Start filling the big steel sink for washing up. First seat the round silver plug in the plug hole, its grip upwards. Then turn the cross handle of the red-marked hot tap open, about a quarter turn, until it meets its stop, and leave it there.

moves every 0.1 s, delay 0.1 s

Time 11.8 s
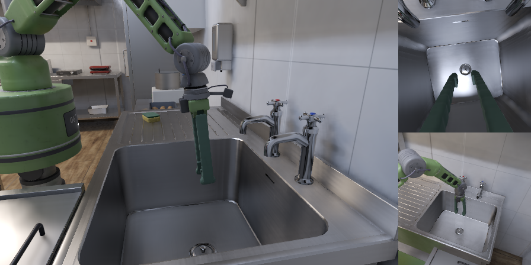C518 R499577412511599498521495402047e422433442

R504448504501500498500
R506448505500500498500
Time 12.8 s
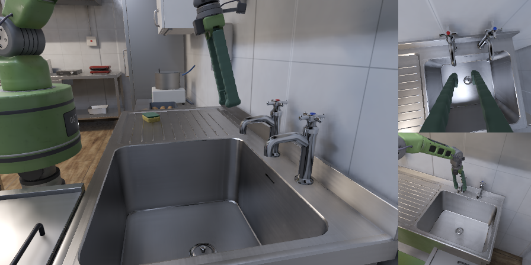C518 R518530427525597496521490403047e411414454

R544489528500500494500
R539494524499500494500
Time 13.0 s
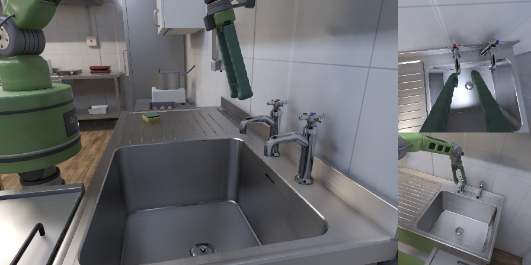C518 R530527435529595495521489403047e416418459

R533497520499500494500
R523498514500499495500
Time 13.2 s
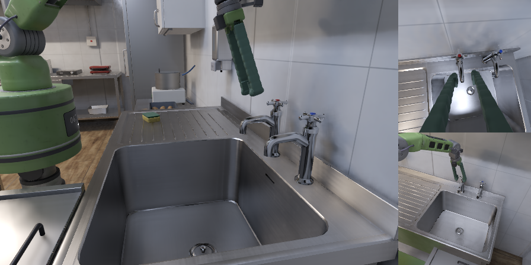C518 R536526439532595494520487403047e418420460

R514499508
R506500504
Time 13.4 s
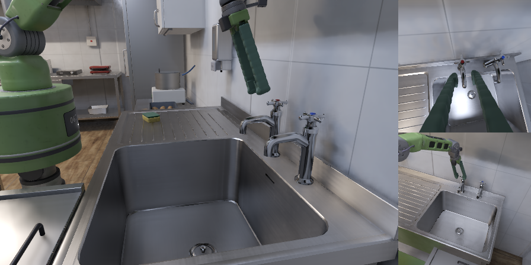C518 R541526442535594495521487403047e421423462

R502500502500500499500
R500500500
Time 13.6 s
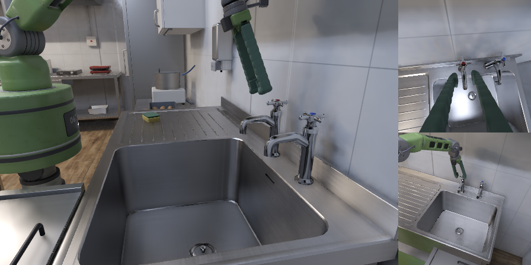C518 R542526442535594495521487403047e421423462

hold
hold
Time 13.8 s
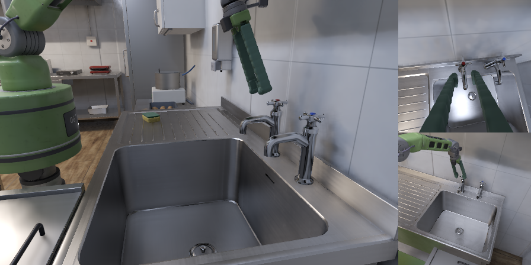C518 R542526442535593495520487403047e421423462

hold
hold
R502503500500500500492
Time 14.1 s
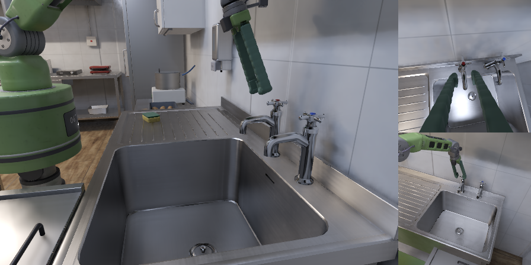C518 R542526442535593495520487403047e421423462

R504507500
R506515499
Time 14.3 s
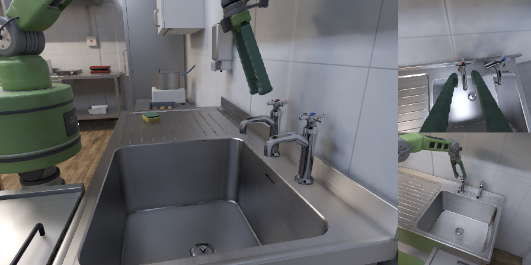C518 R542527442535593495520487403047e422424462

R508520499
R509521499
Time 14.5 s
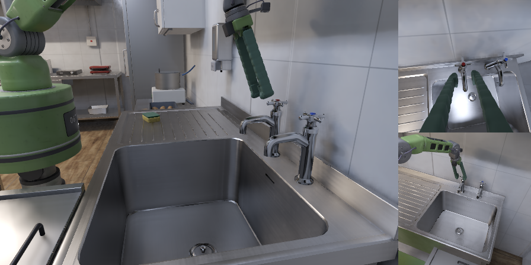C518 R543530442535594495520487403046e423426462

R508518499500501499460
R505513499500501499462
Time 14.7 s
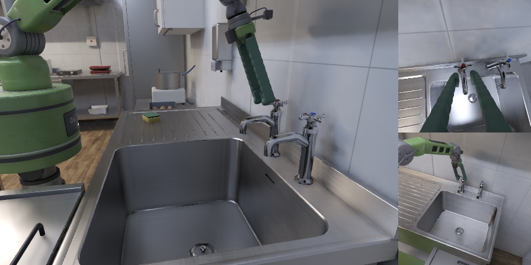C518 R546535442535594495520487403037e425429461

R503509499
hold
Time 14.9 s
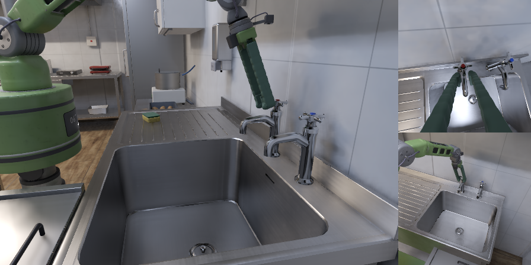C518 R546537441535593495520487403022e426431461

hold
hold
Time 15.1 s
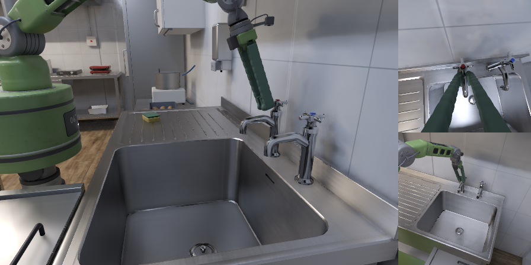C518 R547538441536593495520487403009e426432461

hold
hold
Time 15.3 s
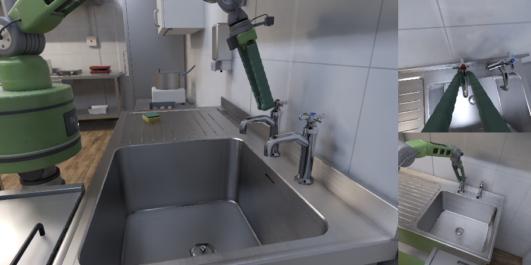C518 R547538441536593495520487403008e426432461

R500500498498495500500
R501500496496490500500
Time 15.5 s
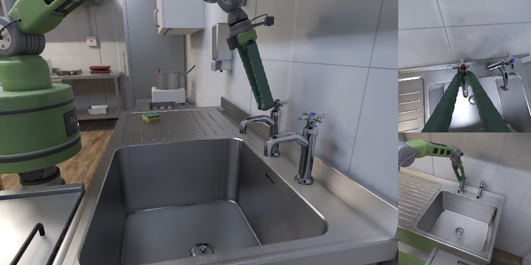C518 R547538441536593495522486404008e426432461

R502500494495486500500
R502499493493484500500
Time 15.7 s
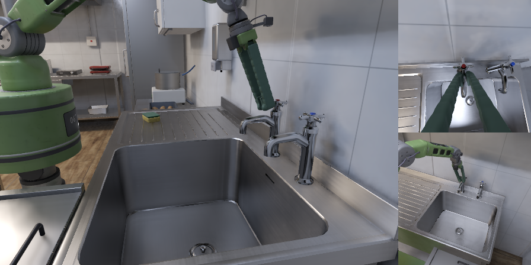C518 R547538441536593495532483407008e426432460

R503499493493484500500
R504499493493484501500
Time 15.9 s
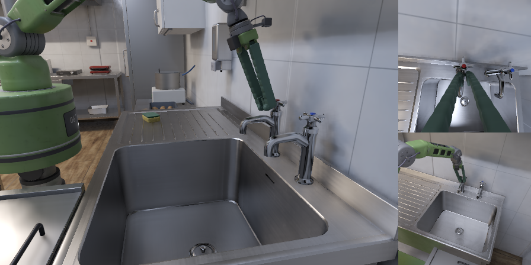C518 R547538439537593495543478413008e426432460

R504499492493483500500
R505499493492483499500
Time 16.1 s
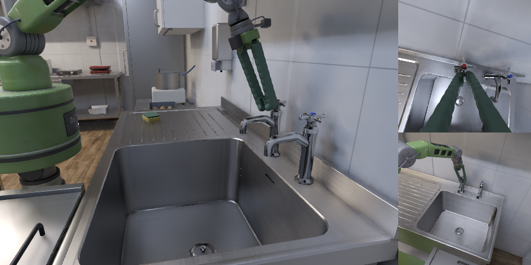C518 R548538439537593495552475418008e427433460

R505499493492484500500
R506499494492484500500
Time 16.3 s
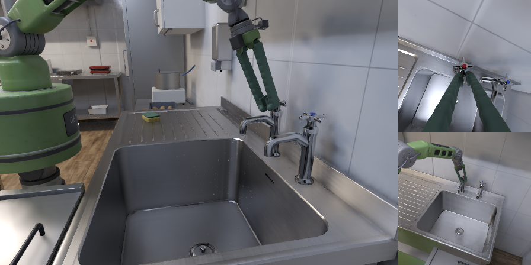C518 R548538437538592495561471427008e427433459

R506499494493484500500
R506499494493484500500
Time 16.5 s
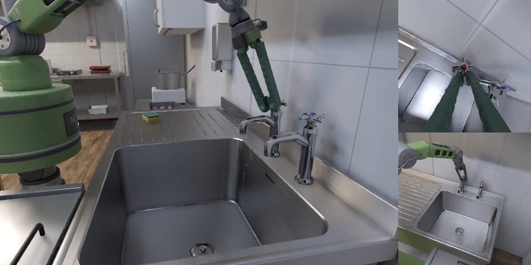C518 R549538436538592495570467436007e427434459

R507499494492483500500
R507499495492483499500
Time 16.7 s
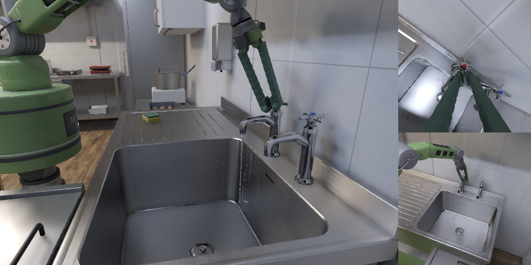C518 R550538435539592495577465447007e427435458

R507499496492484500500
R507499497492484500500
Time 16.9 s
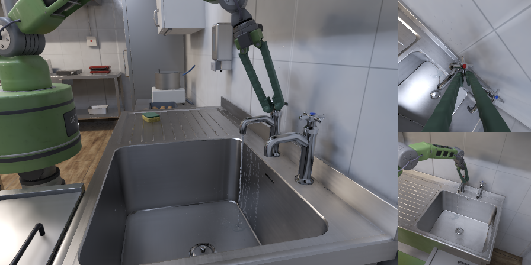C518 R552538435540592494584461462007e428436458

R508499497492483500500
R508498498492483500500
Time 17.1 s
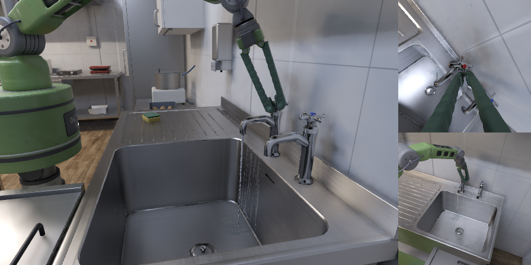C518 R553538434540591494587460472007e428437458

R508498498492484500500
R508498499492484499500
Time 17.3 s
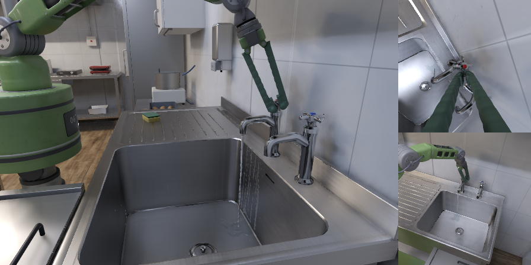C518 R555538434541591494590459489007e429439457

R508498500492483499500
R508498500492483500500
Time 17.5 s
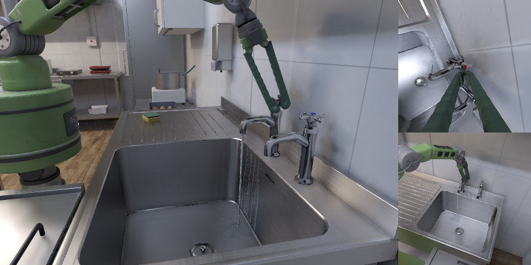C518 R556538433542591494591458499007e429439457

R508498501492484500500
R507498501493486499500
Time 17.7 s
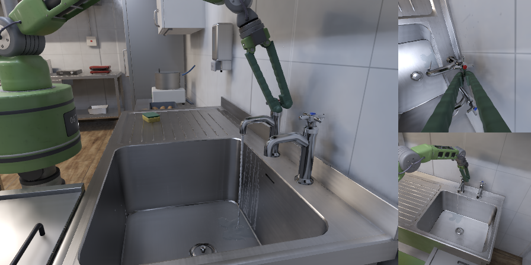C518 R557537433542591494590459515007e430441457

R506499502494489499500
R505499502495491500500
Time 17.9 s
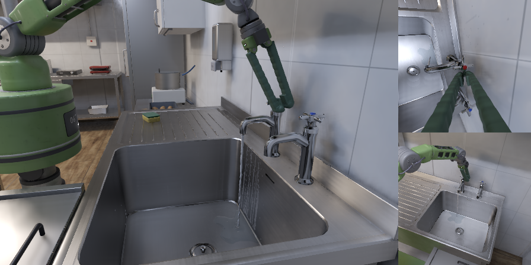C518 R558537434543590494589459522007e430441457

hold
hold
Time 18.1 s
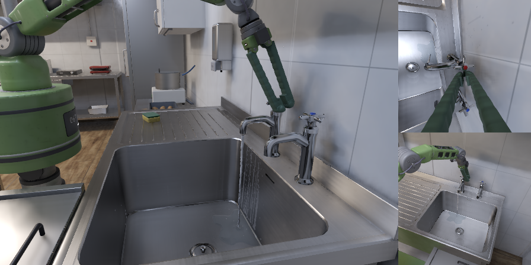C518 R558537434543590494588461528007e431442457

R502499501502504499521
R500499501504509499525
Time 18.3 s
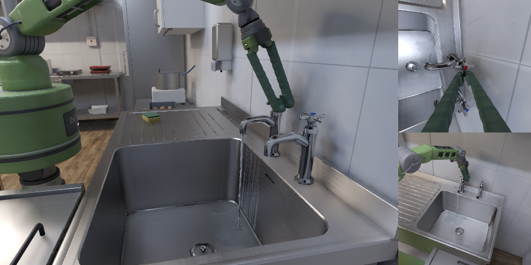C518 R558537434543590494588460525007e431442457

R500499501503507499500
hold
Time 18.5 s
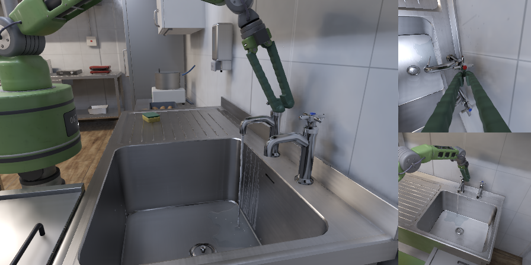C518 R558537433543590493589459519007e431441457

hold
hold
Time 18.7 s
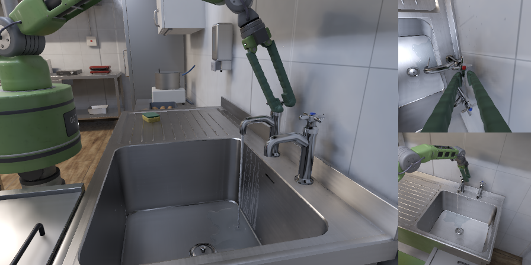C518 R558537434543590493589459518021e430441458

hold
R499499500
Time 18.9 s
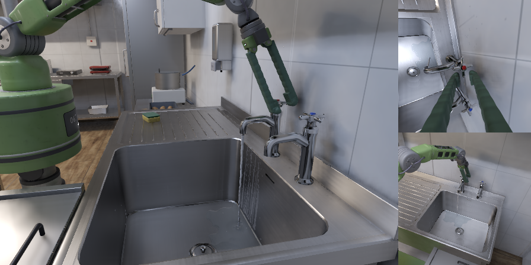C518 R558537434543590493589459518032e430441458

R497495500
R495490500
